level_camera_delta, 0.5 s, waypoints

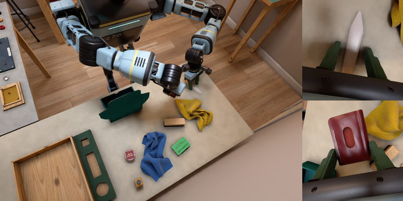R 149 708 428, 19 94 28, 85 -1 -53, 62. L 318 863 561, 24 94 -24, -72 1 -69, 46. Base. Camera 1738, 6 89 46, 100 -7 0

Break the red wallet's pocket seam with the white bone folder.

R500500500500500500490 L500500500499500499454
